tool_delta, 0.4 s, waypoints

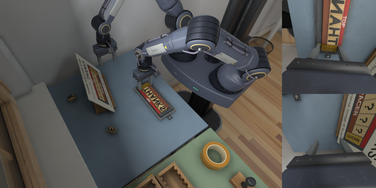R -172 746 754, 0 100 0, -83 0 -56, 70. L 28 813 649, 4 100 -6, -82 0 -57, 57. Base. Camera 849, 1 81 59, 100 -1 0

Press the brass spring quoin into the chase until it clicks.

R500500500 L501500492500500500508
